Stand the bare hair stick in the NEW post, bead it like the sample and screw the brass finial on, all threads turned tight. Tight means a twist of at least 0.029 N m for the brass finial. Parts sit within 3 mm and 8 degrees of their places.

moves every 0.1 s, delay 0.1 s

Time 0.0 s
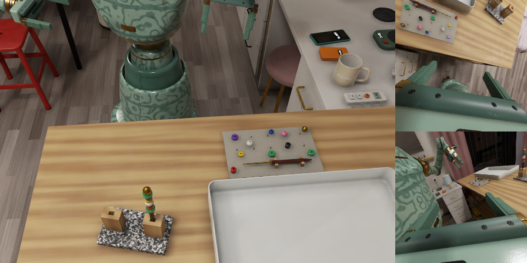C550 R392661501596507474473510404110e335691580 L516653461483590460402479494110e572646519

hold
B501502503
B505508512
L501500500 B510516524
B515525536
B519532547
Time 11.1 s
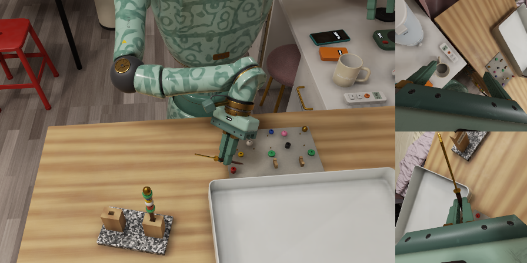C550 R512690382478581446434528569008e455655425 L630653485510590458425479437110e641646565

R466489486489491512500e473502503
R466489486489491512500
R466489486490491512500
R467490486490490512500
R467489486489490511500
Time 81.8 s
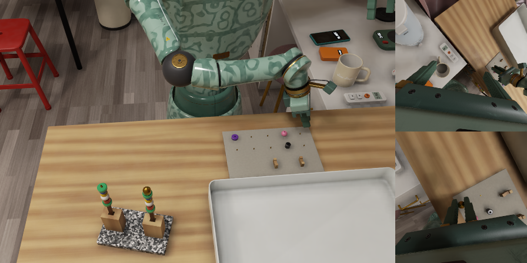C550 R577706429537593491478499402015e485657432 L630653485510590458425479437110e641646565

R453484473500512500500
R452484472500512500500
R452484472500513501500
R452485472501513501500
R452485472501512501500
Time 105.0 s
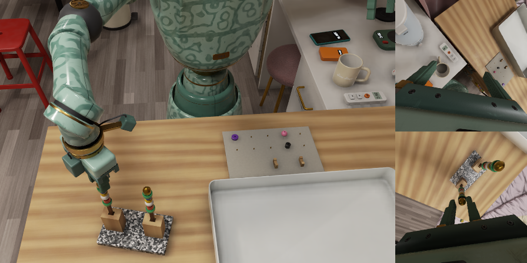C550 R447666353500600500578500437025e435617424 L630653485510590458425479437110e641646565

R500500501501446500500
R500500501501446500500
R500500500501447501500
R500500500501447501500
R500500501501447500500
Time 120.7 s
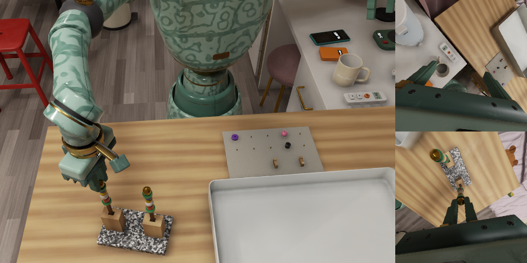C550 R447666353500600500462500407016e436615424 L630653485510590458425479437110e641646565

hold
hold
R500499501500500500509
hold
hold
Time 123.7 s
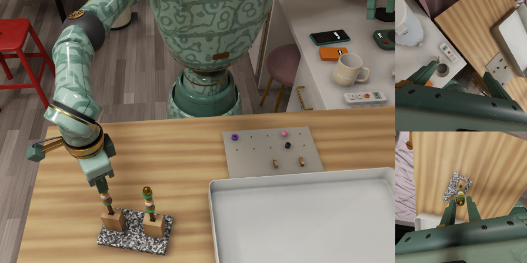C550 R447666353500600500441500581025e435623423 L630653485510590458425479437110e641646565

R500499500500489500500
hold
R500499500500500500497
hold
hold
hold
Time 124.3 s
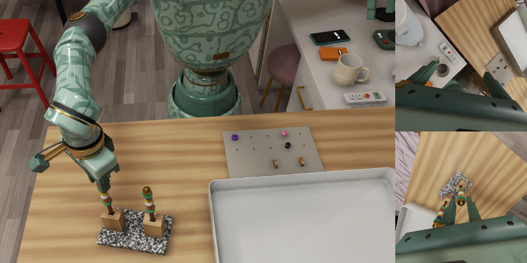C550 R447666353500600500427500568025e436624423 L630653485510590458425479437110e641646565

hold
R500500501500500500497
hold
R500500501500500500497
R500499500
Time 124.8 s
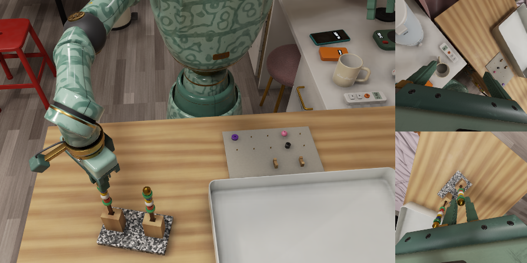C550 R447666353500600500427500568016e436624423 L630653485510590458425479437110e641646565

R500499500500500500497
hold
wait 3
R500499501499523500500
R500499501499545500500e497494501
R499499500499554500500
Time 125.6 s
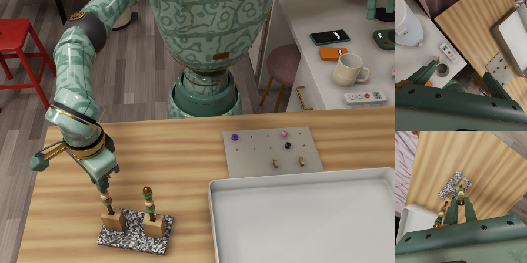C550 R447666353500600500436500577016e436624423 L630653485510590458425479437110e641646565

R499499500499554500500
R500499501499554500500
R500499501499554500500
R500499500499554500500
R500499500499554500500
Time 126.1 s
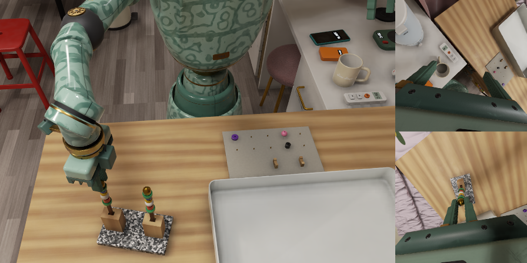C550 R447666353500600500530500596016e435622423 L630653485510590458425479437110e641646565

R499499500499555500500
R499499501499554500500e499493501
R500499501499554500500
R499499501499555500500
R500499500499554500500
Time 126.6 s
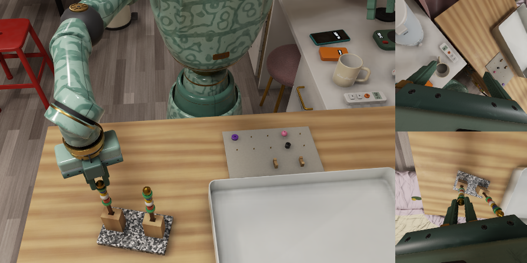C550 R447666353500600500596500527016e435619424 L630653485510590458425479437110e641646565

R499499500499554500500
R500499500499554500500
R499499500499551500500
R500499500499532500500
R500499501499512500500
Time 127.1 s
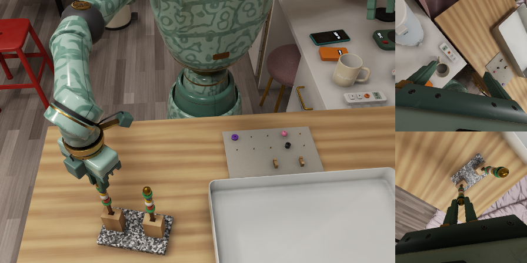C550 R447666353500600500576500435016e436618424 L630653485510590458425479437110e641646565

hold
R499499500500500500500
hold
hold
R500499501500513500500e501495501
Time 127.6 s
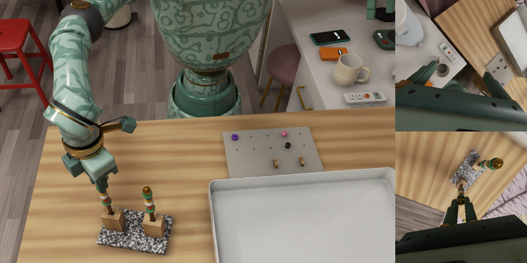C550 R447666353500600500568500427016e436618424 L630653485510590458425479437110e641646565

R500499501499523500500
R500499500499518500500
hold
hold
R500499501
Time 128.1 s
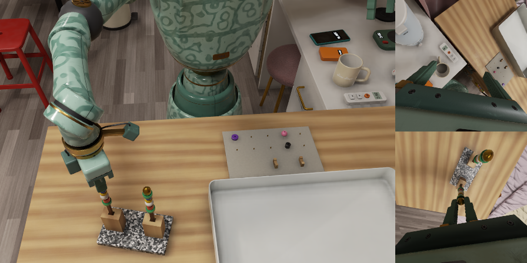C550 R447666353500600500550500413016e435616424 L630653485510590458425479437110e641646565

hold
hold
R500499500500510500500
R500499500500518500500
R500499501500514500500
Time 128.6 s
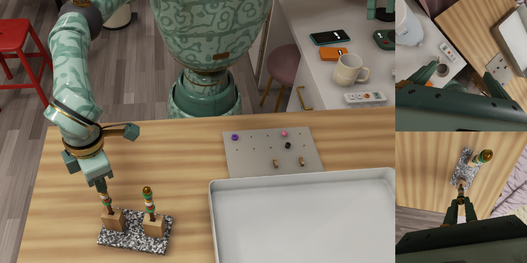C550 R447666353500600500545500411016e435616424 L630653485510590458425479437110e641646565

hold
hold
hold
R500499500500513500500
R499499500499525500500
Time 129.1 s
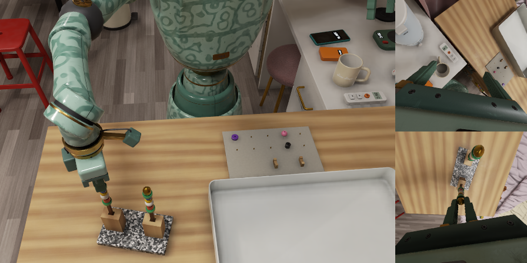C550 R447666353500600500534500406016e436616424 L630653485510590458425479437110e641646565

R500499501499520500500
hold
R500499500
hold
hold
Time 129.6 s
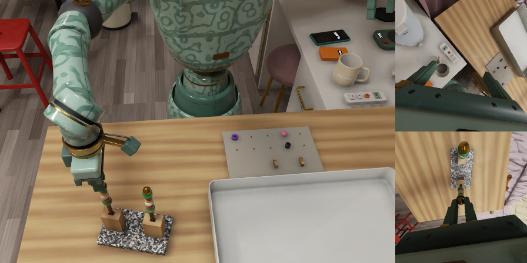C550 R447666353500600500510500401016e435616424 L630653485510590458425479437110e641646565

R500499501500500500516
hold
hold
hold
R500498500
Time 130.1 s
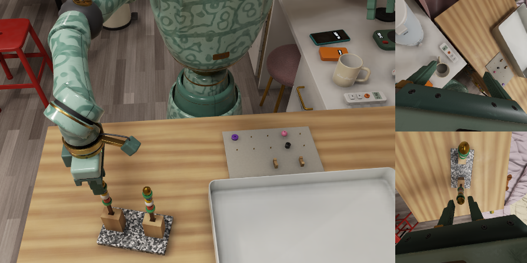C550 R447666353500600500510500401032e435616424 L630653485510590458425479437110e641646565

R500488501
R500477502
R500472509497500500500
R500473518493500501500
R499479528490500501500
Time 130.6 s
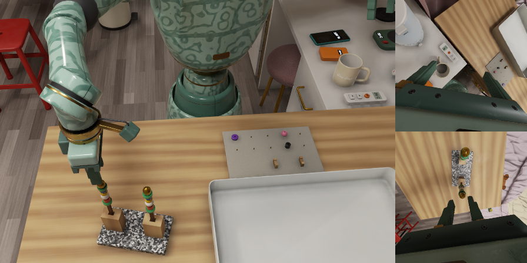C550 R447657355500600497510497401032e433612426 L630653485510590458425479437110e641646565

R500484534488500500500e446485532
R502487535488500500500e452492533
R502489533489500500500
R502492524492500500500
R500496512
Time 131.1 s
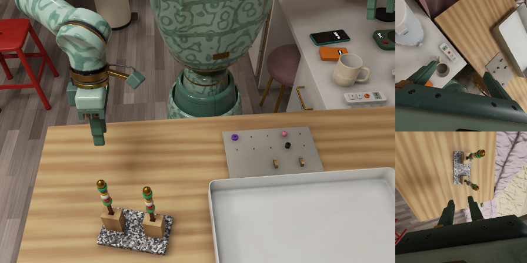C550 R448649372498597475510476404032e408606441 L630653485510590458425479437110e641646565

hold
hold
hold
hold
hold
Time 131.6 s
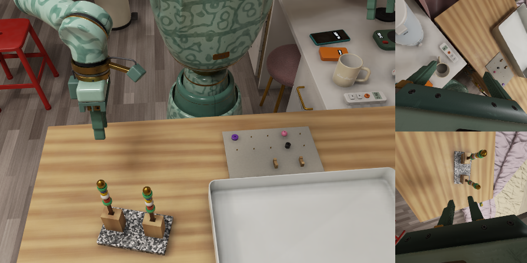C550 R448648373498597474510475404032e405606443 L630653485510590458425479437110e641646565

hold
hold
hold
hold
hold
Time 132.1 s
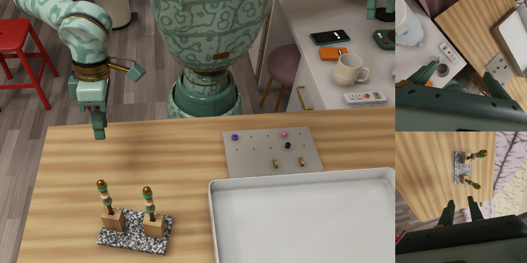C550 R448648373498597474510475404032e405606443 L630653485510590458425479437110e641646565

done
